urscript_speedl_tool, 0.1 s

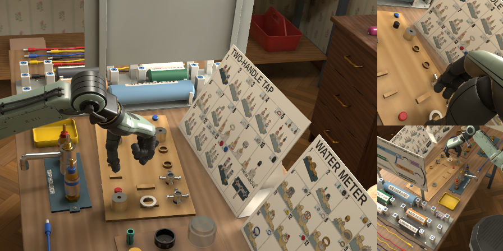R -71 805 1050, -1 100 -3, 76 2 65, 51, tips 19 21 149, 30 91 150, 8 91 150, -13 49 80. Base. Camera 929, 5 55 83, 100 -9 0

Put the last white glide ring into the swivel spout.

speedl(in_tool([-0.067, 0.033, 0.061, -0.06, 0.02, -0.68]), a=5)
rq_move(143)
set_thumb([0.000, 0.000, 0.000])
set_index([0.000, 0.000, 0.000])
set_middle([0.000, 0.000, 0.000])
set_ring([0.000, 0.000, 0.000])
set_base([0.000, 0.000, 0.00])
